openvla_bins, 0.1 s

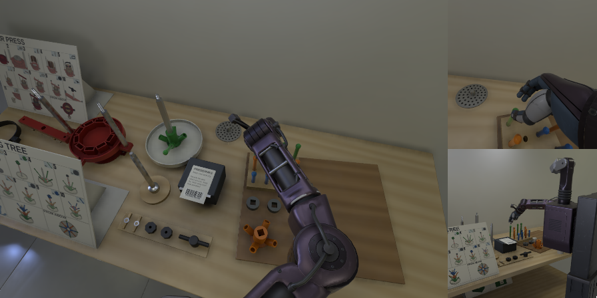R 101 -41 737, -22 31 92, 70 -61 37, 26, tips 13 20 104, 20 58 105, 5 59 105, -8 34 55, -18 33 50. Base. Camera 747, -5 -56 -83

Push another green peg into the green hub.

128 130 130 128 128 128 81 128 128 128 128 128 128 128 128 128 128 128 128 128 128 128 128 128 128
